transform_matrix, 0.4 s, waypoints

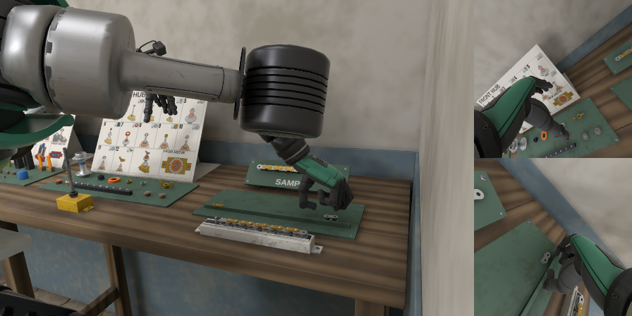R 512 -440 31, -1 1 -100, 20 -98 -1, 19, tips 17 23 106, 17 71 108, 6 43 74, -10 40 66, -21 40 59. L 590 24 222, 0 0 -100, -100 0 0, 96, tips 15 12 123, 21 -106 124, 4 -106 125, -13 -107 122, -28 -104 102. Base. Camera -210 -598 370, 86 43 -28, 43 -90 -6
right matrix: 0.980 0.199 -0.010 0.512 0.199 -0.980 0.011 -0.440 -0.008 -0.013 -1.000 0.031; gripper: 0.019; thumb: 0.017 0.023 0.106; index: 0.017 0.071 0.108; middle: 0.006 0.043 0.074; ring: -0.010 0.040 0.066; little: -0.021 0.040 0.059
left matrix: 0.001 -1.000 -0.001 0.590 -1.000 -0.001 0.001 0.024 -0.001 0.001 -1.000 0.222; gripper: 0.096; thumb: 0.015 0.012 0.123; index: 0.021 -0.106 0.124; middle: 0.004 -0.106 0.125; ring: -0.013 -0.107 0.122; little: -0.028 -0.104 0.102
base: 0.000 0.000 0.000

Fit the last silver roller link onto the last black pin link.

right matrix: 0.994 0.110 -0.007 0.519 0.110 -0.994 0.005 -0.451 -0.006 -0.006 -1.000 0.022
left matrix: 0.001 -1.000 -0.001 0.589 -1.000 -0.001 0.000 0.024 0.000 0.001 -1.000 0.223
